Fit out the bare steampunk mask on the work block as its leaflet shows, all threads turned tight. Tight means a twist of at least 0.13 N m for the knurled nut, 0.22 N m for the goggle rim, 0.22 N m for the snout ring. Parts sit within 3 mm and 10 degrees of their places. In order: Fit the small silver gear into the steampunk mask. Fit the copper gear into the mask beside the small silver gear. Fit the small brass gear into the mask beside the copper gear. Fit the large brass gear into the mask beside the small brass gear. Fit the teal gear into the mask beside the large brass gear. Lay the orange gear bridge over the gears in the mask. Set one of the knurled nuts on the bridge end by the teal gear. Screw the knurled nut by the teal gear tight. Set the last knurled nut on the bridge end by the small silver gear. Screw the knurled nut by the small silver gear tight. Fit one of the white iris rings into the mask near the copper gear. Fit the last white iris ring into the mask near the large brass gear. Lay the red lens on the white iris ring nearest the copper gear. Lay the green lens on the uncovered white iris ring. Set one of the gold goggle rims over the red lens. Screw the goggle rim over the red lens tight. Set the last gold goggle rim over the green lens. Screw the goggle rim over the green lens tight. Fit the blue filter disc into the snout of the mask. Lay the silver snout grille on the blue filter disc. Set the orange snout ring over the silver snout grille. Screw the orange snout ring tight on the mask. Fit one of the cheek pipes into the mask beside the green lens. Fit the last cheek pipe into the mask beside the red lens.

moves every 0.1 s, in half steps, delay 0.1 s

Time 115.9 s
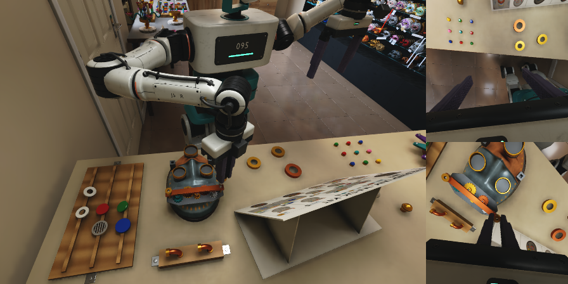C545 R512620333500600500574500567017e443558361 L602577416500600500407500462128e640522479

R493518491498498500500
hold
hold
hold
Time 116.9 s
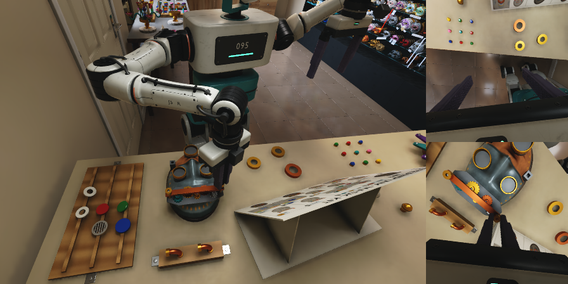C545 R512623332500600499573500568017e442560361 L602577416500600500407500462128e640522479

R500508500
hold
hold
R502500500502526500500
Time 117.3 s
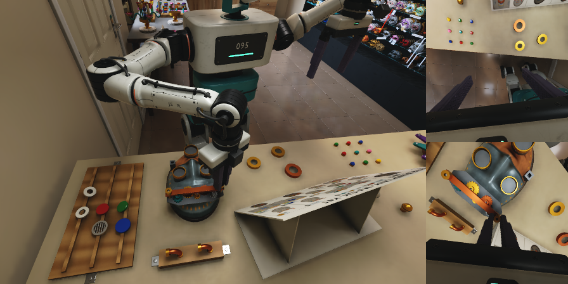C545 R511624332500600499573500568017e442560361 L602577416500600500407500462128e640522479

R502500500502554500500
R502500500500576500500e502494500
R500500500498592500500
R500500500498600500500
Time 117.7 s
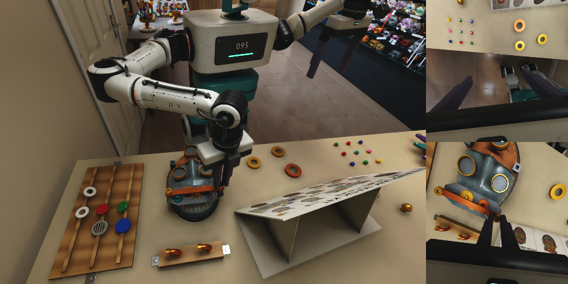C545 R511624332500600500596500528017e442560361 L602577416500600500407500462128e640522479

R500500500500602500500e502492500
R502500500500602500500
R502500500500602500500
R500500500500602500500
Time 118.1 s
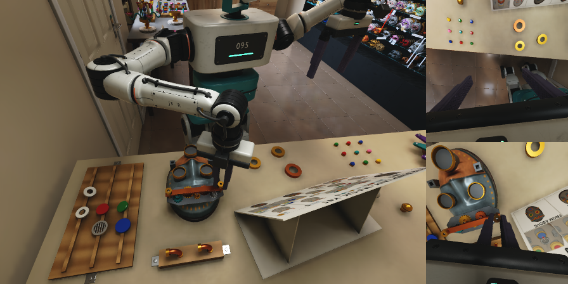C545 R511624332500600500588500452017e443559361 L602577416500600500407500462128e640522479

R500500500500602500500e502494500
R500500500500602500500
R500500500500602500500
R502500500500602500500
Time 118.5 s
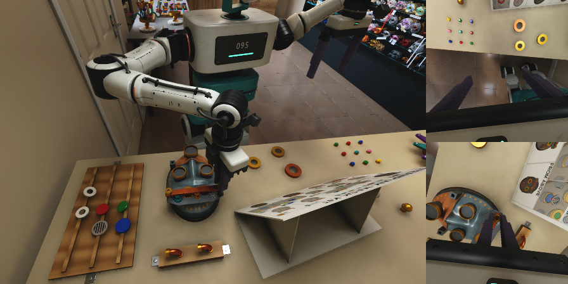C545 R511624332500600500529500404017e443559361 L602577416500600500407500462128e640522479

R502500500500602500500e502494500
R500500500500602500500
R500500500500602500500
R500500500500602500500e498490502
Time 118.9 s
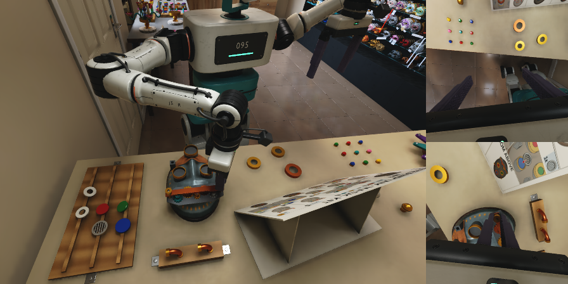C545 R511625332500600500452500412017e443558361 L602577416500600500407500462128e640522479

R502500500500602500500
R502500500500602500500
R500500500500602500500
R500500500500602500500
